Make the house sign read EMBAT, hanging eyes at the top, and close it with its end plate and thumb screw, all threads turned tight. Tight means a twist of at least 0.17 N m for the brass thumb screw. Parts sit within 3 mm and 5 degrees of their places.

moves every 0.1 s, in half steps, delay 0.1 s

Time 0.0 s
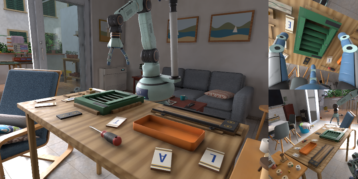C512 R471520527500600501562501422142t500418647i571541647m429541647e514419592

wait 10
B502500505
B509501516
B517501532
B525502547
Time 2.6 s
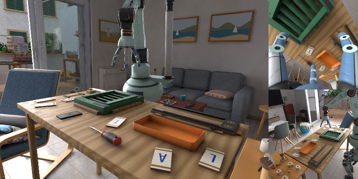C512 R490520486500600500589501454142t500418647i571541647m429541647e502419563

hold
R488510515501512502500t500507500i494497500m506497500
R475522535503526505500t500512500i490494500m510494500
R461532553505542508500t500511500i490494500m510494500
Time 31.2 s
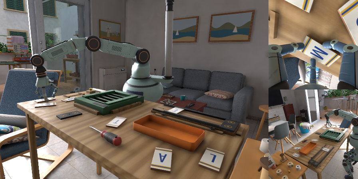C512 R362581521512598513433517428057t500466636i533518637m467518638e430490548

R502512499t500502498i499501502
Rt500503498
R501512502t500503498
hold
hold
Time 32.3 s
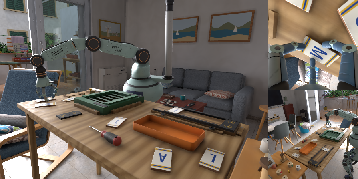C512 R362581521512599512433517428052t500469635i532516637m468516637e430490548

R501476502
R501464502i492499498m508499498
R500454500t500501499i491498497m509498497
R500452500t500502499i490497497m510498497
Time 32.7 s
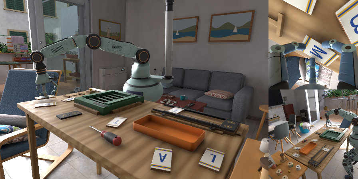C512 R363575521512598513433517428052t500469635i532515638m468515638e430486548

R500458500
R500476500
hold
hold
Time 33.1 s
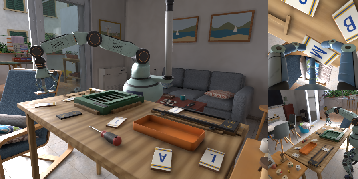C512 R363568521512598513433517428050t500471634i532514638m468515638e431482548

hold
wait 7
R509478499
R524458497
R555456489
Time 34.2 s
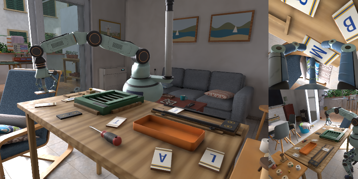C512 R363566521512598513433518428050t500471634i532514638m468515638e432480548

R584466482
R599480480502500499500
R603492480
R605498478501500497500
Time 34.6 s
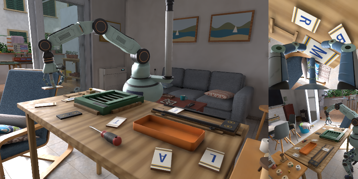C512 R379559518511598513433517428050t500471634i532514638m468515638e443461547

R605500478501500497500
R605500478502500496500
R605500478
R605500478
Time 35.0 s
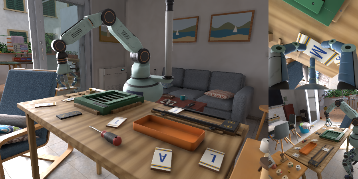C512 R402559513512598514433519428050t500471634i532514638m468515638e455448544

R603498480501500497500
R603498480
R602500478501498497500
R602500478
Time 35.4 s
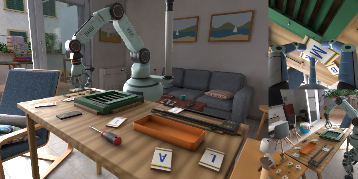C512 R428559508513598515433520428050t500471634i532514638m468515638e470438543

R603500480502500496500
R603500480
R604500477
R605500478501500497500
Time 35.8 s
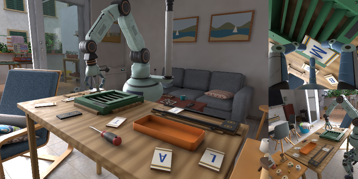C512 R448559504514598516434521428050t500471634i532514638m468515638e478435542

R603498480
R602498478501500497500
R602500478
R602500478502498499500
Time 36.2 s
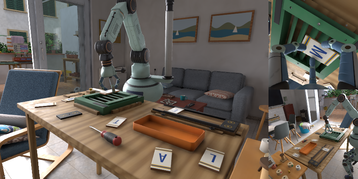C512 R472559500515598517434522428050t500471634i532514638m468515638e487432542

R603498480
R605500478501500497500
R602500478
R604500477502500496500
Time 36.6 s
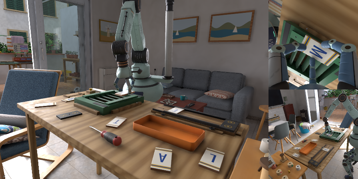C512 R497559495515597518435523428050t500471634i532514638m468515638e498431539

R602500478
R604500477
R602498478501500497500
R604500477
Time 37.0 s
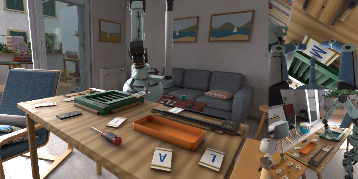C512 R517559491515597519435524428050t500471634i532514638m468515638e505432536

R602506478501500497500
R591528480
R575548483501500497500
R547556489
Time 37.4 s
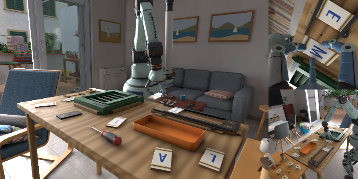C512 R539561487516597520436525428050t500471634i532514638m468515638e514435531

R523548492
R508526497
R502508499
hold
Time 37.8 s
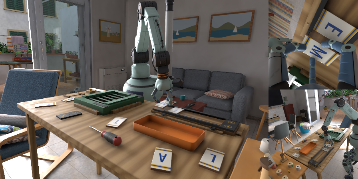C512 R546571485517596520436526428050t500471634i532514638m468515638e518442524

hold
hold
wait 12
R499506503498498501500
R499512503
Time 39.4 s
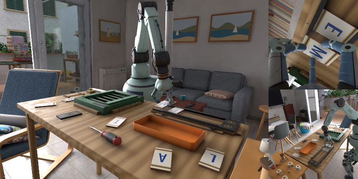C512 R546571485517597520436526428050t500471634i532514638m468515638e518442524

R499514503498500501500
R498512501
R499508498
R498504497
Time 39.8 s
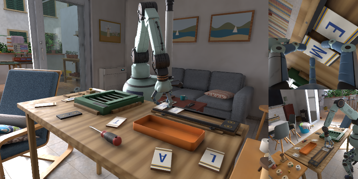C512 R546574486516597519436525427050t500471634i532514638m468515638e518443523

R497504499496500505500
R500508500493500507500
R504510500492500505500
R505510497495500503500
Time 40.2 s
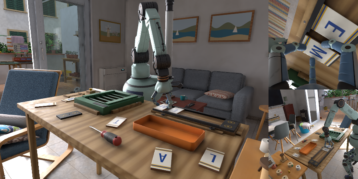C512 R546576485513598516435520426050t500471634i532514638m468515638e519443523

R507506493
R516502488498500501500
R525502479m510498497
R532500472
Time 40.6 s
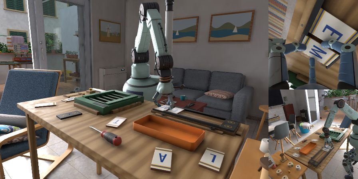C512 R549577483512598514435518426050t500471634i532514638m468514638e521444522

R536500468
R538500466
R536500468
R532500472m510498497
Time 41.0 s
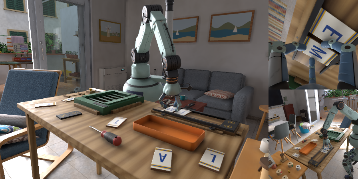C512 R557577476512598514435518426050t500471634i532514638m468514638e525447520

R518500484t500498502i494500499m507499499
R506498494t500494505i499503502m502502502
R500496500t500490507i503505504m498505504
R500496500t500492505i503506504
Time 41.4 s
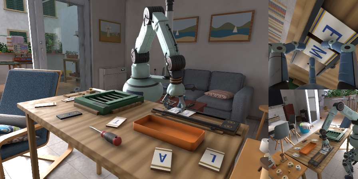C512 R560576473512598514435518426054t500466639i532516640m467516640e527450518

R500496500i504506503m497506503
R500494500t500497501
R500488500t500499500i503504501m500501500
R500478500t500497503i505503505m497502504
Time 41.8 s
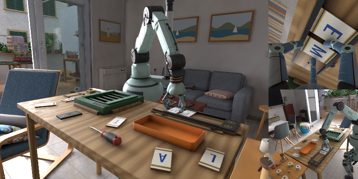C512 R560575473512598514435518426064t500461642i535521642m465521643e527449519

R500462500t500496504m496502504
R498452501t500495504i503500503
R499466503
hold
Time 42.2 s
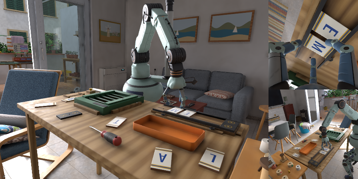C512 R560566474512598513435518426075t500455646i540523647m461523646e526444523

hold
hold
R488480500
R472460504
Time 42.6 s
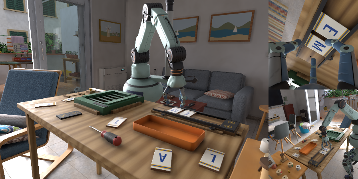C512 R560566474512598514435518426075t500455646i540523647m461523646e526444523

R439462508500504500500
R410476512500506500500
R394488513501506502500
R392498512501506502500
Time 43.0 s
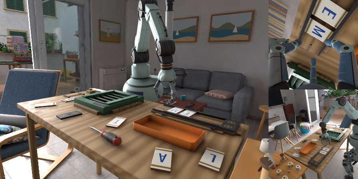C512 R544559475512598513433518428075t500455646i540523647m461523646e519438528

R393502514501508502500
R391500515500508500500
R393500514500506500500
R392500512501506502500
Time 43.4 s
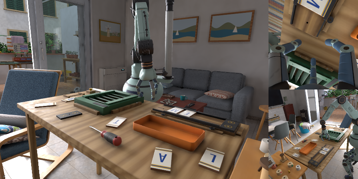C512 R517559478514598512429518432075t500455646i540523647m461523646e505435532

R392500512499508503500
R392500512499508503500
R393500514501506502500
R391500515501506502500
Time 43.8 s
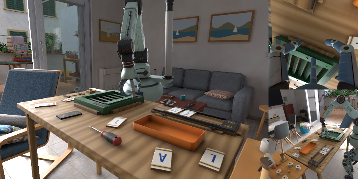C512 R496559481514598512426518436075t500455646i540523647m461523646e498434534

R393500514499508503500
R392500512499508503500
R393500514501506502500
R393500514501506502500
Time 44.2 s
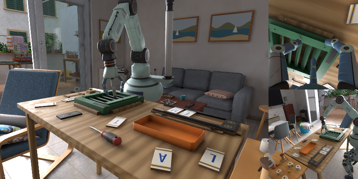C512 R472559483514598511422518440075t500455646i540523647m461523646e488436535

R392500512500508500500
R392500512500508500500
R392500512499506503500
R393500514499506503500
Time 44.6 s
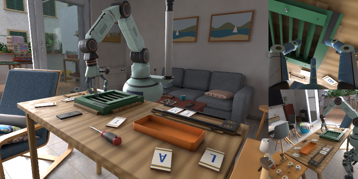C512 R448559486515598510419518444075t500455646i540523647m461523646e478440535

R393500514501508502500
R393500514501508502500
R393500514499506503500
R392500512498506501500
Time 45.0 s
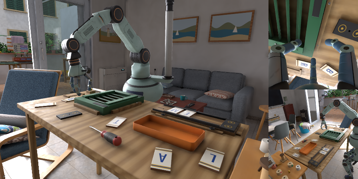C512 R424559489515598509416518449075t500455646i540523647m461523646e466447535

R393500511500508500500
R390502513501508502500
R393502514499506503500
R394504513498506501500
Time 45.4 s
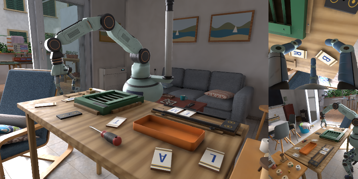C512 R397559492516598508413518454075t500455646i540523647m461523646e450462536

R400522511500506500500
R412542511501506502500
R442550506
R471546502
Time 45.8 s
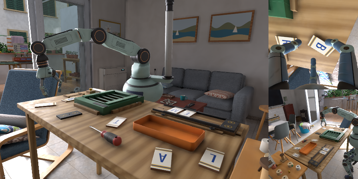C512 R380565494517598508411519458075t500455646i540523647m461523646e440479537

R488528500
R497510499
hold
hold
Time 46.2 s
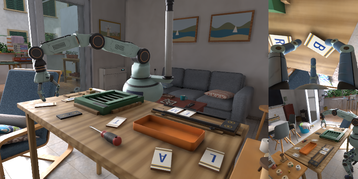C512 R377570494516598508411518458075t500455646i540523647m461523646e437487537

R500518500498500501500
R503538501
R503544501
R500536500t500505496i496498496m504497496
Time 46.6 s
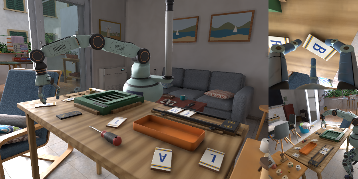C512 R378575494516599507411517458075t500455646i540523647m461523646e437487536

R500524500
R500512500t500506494i495497494m505497494
R500506500t500505494i495497494m504498494
R500508500t500505494i495498494m504498494
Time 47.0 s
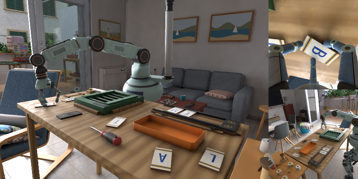C512 R378580494516599507411517458062t500461641i534520641m466519641e437490536

R500510500i496498494m504498494
R500510500i500501500m500500501
R500510500t500501499i500501502
R500512500t500502498m500501503
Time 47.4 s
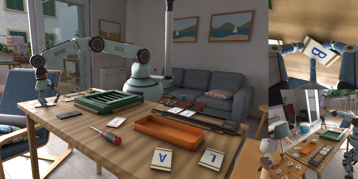C512 R378581494515599507411517458057t500465636i533518637m467518637e436491536

Rt500503497
Rt500503497
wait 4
Rt500500502i498500500m503501500
R503510501t500499504i494498499m506498499
R503502501t500501502i490496497m510496497
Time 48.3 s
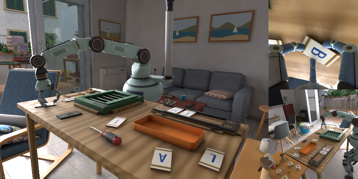C512 R377581494515599507411516458055t500469633i533518638m467517637e436491536

R503492501t500503500i489495497m511496497
R503484501i490496497
R501476502t500501500i492498498m508498498
R501464502i491499498m509498498
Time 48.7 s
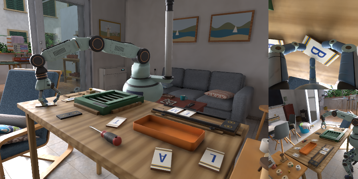C512 R378580494515599507411517458051t500471634i532515637m468515637e437490536

R500454500t500501500i490498497m510498497
R500452500
R500458500
R500476500
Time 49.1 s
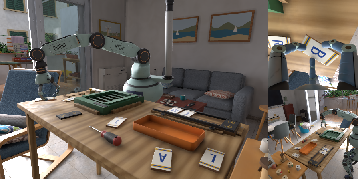C512 R378571494515599507411517458050t500472635i532515638m468515637e438485537

hold
hold
hold
hold
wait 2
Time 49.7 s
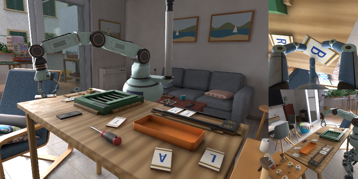C512 R378568494516599507411517458050t500472634i532515638m468515637e438484537

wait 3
R510478501
R526456500
R557454497500498500500
R587468495502494499500
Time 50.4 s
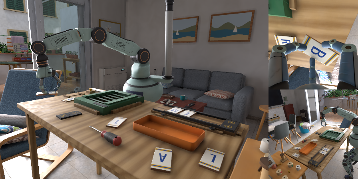C512 R382562494515599507411517458050t500472634i532515638m468515637e440478537

R604482493502492499500
R609494492501492497500
R609498492501492497500
R607500494501492497500
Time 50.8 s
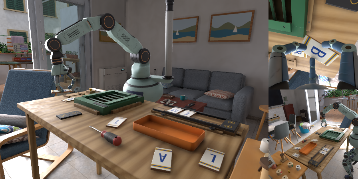C512 R405559493516598508414518452050t500472634i532515638m468515637e453458537

R607500494501492497500
R610500494501492497500
R610498494502492496500
R610498494502492496500
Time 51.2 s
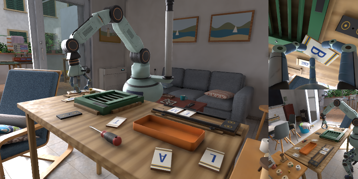C512 R429559492516598510417519447050t500472634i532515638m468515637e465446537

R609500492502492499500
R609500492502492499500
R609500492501492497500
R609500492501492497500
